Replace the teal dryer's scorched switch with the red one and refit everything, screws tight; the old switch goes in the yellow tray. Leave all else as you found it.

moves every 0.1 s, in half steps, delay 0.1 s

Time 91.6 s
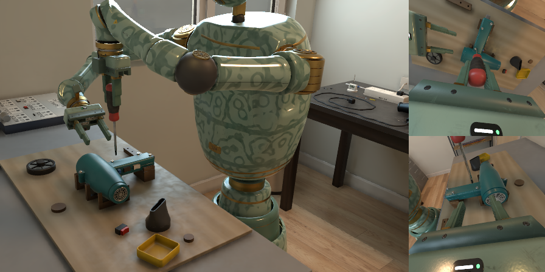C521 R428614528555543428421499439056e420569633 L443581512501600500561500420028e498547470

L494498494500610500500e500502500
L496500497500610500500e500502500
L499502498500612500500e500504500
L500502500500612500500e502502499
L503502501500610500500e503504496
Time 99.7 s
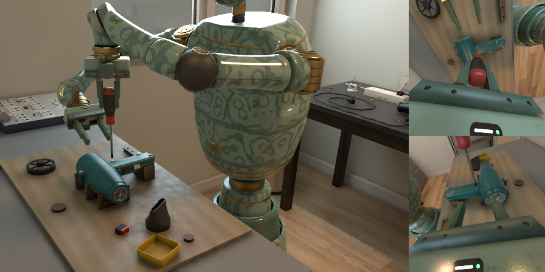C521 R429614528555543428421499439056e420569633 L441583512500600500600500502028e498547471

L501500502500610500500e497510504
L501500502500610500500e500502500
L501498502500610500500e500500500
L501498502500612500500e500500500
L501498502500612500500e502498499
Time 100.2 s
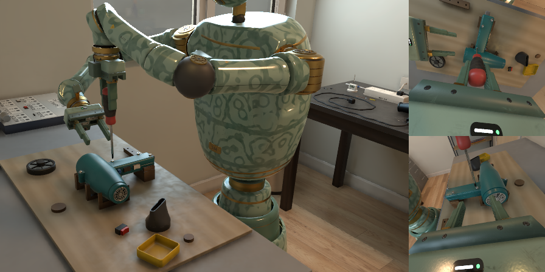C521 R429614528555543428421499439056e420570633 L441584513501600501553500415028e497550472

L503500501500612500500e502500499
L503500501500612500500e502500499
L503500501500612500500e503500496
L500498500500612500500e500504500
L500498500500612500500e500504500
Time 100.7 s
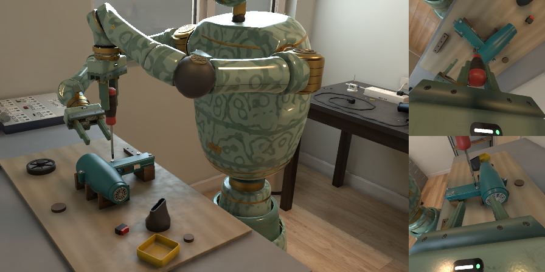C521 R429614528555543428421499439056e420569633 L441584513500600500452500412028e497550472

L503500501500606500500
L503506501500574500500
L501512502500538500500
L500510500500514500500
hold
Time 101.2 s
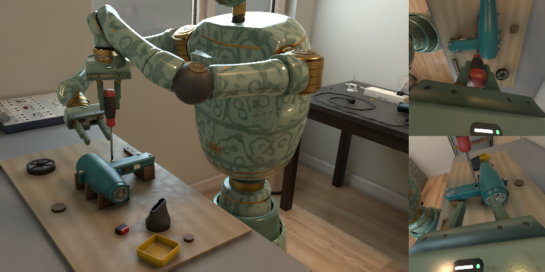C521 R429614528555543428421499439056e420569633 L441585513500600500404500471029e496554473

hold
hold
L501504502500450500500
L501506502500400500500
L502508499500380500500
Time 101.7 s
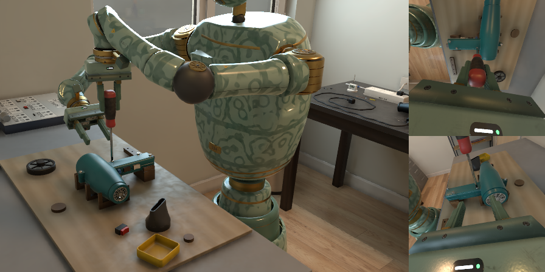C521 R429614528555543428421499439056e420569633 L441585513500600500413500450028e496553472

L502508499502380499500
L502508499501376497500
L501508502501378497500
L503508501501378497500
L503508501502378499500
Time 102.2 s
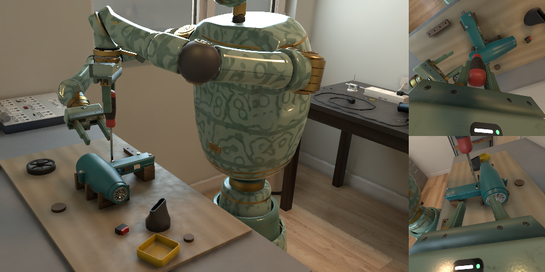C521 R429614528555543428421499439056e420569633 L441586513499600500506500400028e499541470

L503508501503378498500
L503508501503378498500
L503508501503378498500
L502510503503380498500
L502510503502378499500
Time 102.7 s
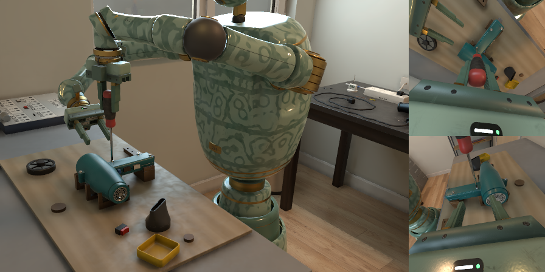C521 R429614528555543428421499439056e420569633 L441586512500600499593500462028e501529471

L502510503503378501500
L501510502504378500500
L501510502504378500500
L501510502503378501500e504480511
L500510504503378501500e502494503
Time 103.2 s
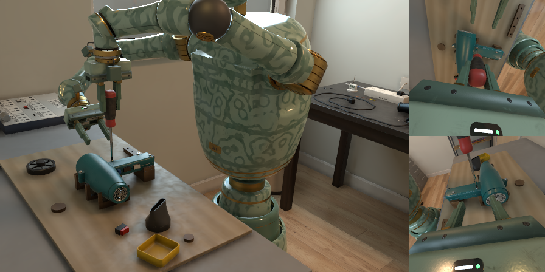C521 R429614528555543428421499439056e420569633 L442586512501600500574500567028e503519476

L499510503503378501500e500506496
L499510503503380501500e498506497
L501510502501378502500e501502497
L501510502501378502500e500504496
L498508501501378502500e498506497
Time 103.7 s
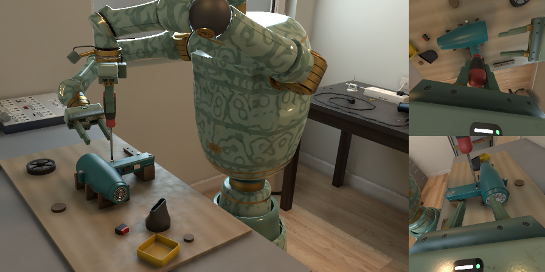C521 R429614528555543428421499439056e420569633 L442586512501600499472501596028e504518477

L498508501501378502500e500506496
L500510500501380502500e503498498
L500510500501378502500e502484512
L500510500501378502500
L500510500500384500500
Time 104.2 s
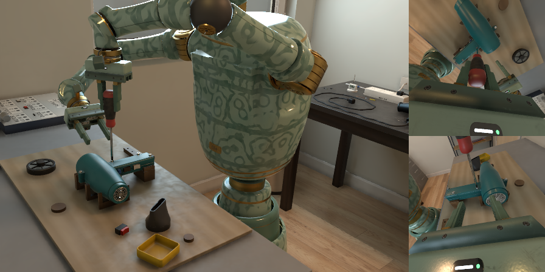C521 R429614528555543428421499439056e420569633 L442586512500600500401500517028e504516478

L500510500500418500500
L500508500500452500500
L500498500500478500500
L501490502
L503488501
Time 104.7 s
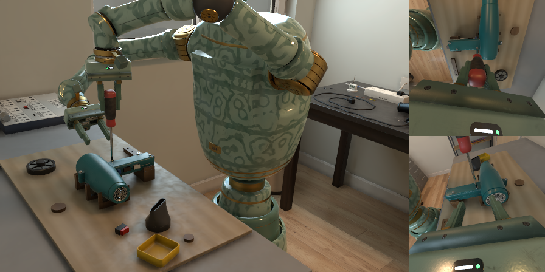C521 R429614528555543428421500439056e420570633 L441586512500600500406500465028e505511483

L503492501
hold
hold
hold
hold
L500498500500546500500
